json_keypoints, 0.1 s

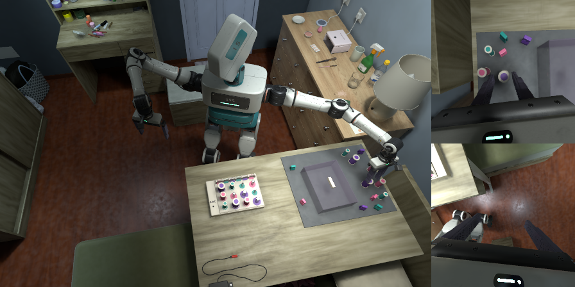R 381 -355 252, 0 0 -100, 0 -100 0, 128. L 314 820 98, 21 12 -97, 50 -87 0, 50. Base. Camera 1007 124 1375, -49 -12 -86, -22 98 -1
{"right": {"points": [380.9, -355.4, 371.6, 381.1, -281.5, 251.6, 380.9, -429.5, 251.6]}, "left": {"points": [288.5, 805.6, 214.3, 331.4, 789.4, 97.9, 296.2, 850.5, 97.8]}, "base": [0.0, 0.0, 0.000]}

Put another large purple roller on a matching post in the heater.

{"left": {"points": [289.6, 805.0, 210.9, 332.6, 788.9, 94.5, 297.4, 850.0, 94.5]}, "base": [-0.1, 0.0, 0.000]}
